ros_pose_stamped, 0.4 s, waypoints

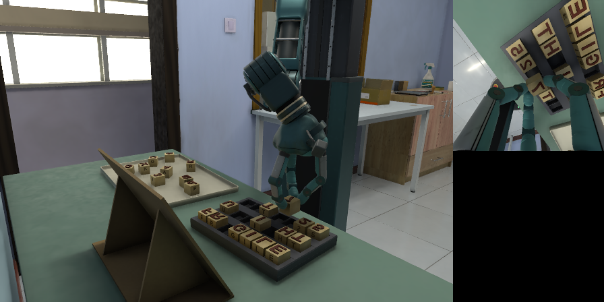R 428 266 72, 0 0 -100, 39 -92 0, 21, tips 0 -9 152, 33 19 153, -8 5 152. Base. Camera 960 600 332, -69 -68 -27, -70 71 1
pose: {position: {x: 0.4276, y: 0.2658, z: 0.0725}, orientation: {x: -0.980, y: -0.199, z: 0.002, w: 0.001}}
gripper: {position: 0.0208}
thumb: {thumb_x: 0.0000, thumb_y: -0.0093, thumb_z: 0.1524}
index: {index_x: 0.0325, index_y: 0.0188, index_z: 0.1532}
middle: {middle_x: -0.0081, middle_y: 0.0047, middle_z: 0.1519}
base: {forward: 0.0000, left: 0.0000, turn_left: 0.000}

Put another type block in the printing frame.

pose: {position: {x: 0.4276, y: 0.2714, z: 0.0725}, orientation: {x: -0.976, y: -0.217, z: 0.002, w: 0.004}}
gripper: {position: 0.0061}
thumb: {thumb_x: 0.0000, thumb_y: -0.0058, thumb_z: 0.1511}
index: {index_x: 0.0188, index_y: 0.0109, index_z: 0.1493}
middle: {middle_x: -0.0037, middle_y: 0.0026, middle_z: 0.1498}
base: {forward: 0.0001, left: 0.0000, turn_left: 0.000}
